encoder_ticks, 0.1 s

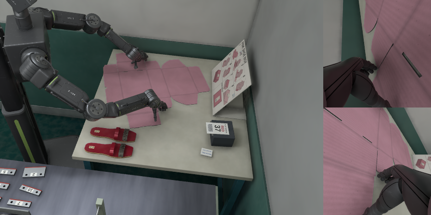R joints 47 31 -47 60 63 -55 -46, 634 -243 817, 10 -22 -97, 58 80 -13, 81, tips 13 -10 103, 18 89 104, 3 90 105, -11 90 102, -24 88 86. L joints 76 13 -124 47 50 -65 62, 649 263 814, -17 59 -79, -98 -21 5, 81, tips 13 10 103, 18 -89 104, 3 -90 105, -11 -90 102, -24 -88 86. Torso joints 759. Base. Camera 248 -1333 2045, 24 66 -71, 95 -29 6
2584,2401,1511,2732,2764,1419,1521,81,13,-10,103,18,89,104,3,90,105,-11,90,102,-24,88,86,2917,2197,640,2586,2618,1312,2753,81,13,10,103,18,-89,104,3,-90,105,-11,-90,102,-24,-88,86,759,0,0,2048

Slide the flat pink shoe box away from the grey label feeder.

2578,2403,1510,2742,2766,1416,1524,81,13,-10,103,18,89,104,3,90,105,-11,90,102,-24,88,86,2910,2207,666,2602,2594,1297,2752,81,13,10,103,19,-87,105,3,-89,105,-11,-90,102,-24,-88,86,759,0,0,2048
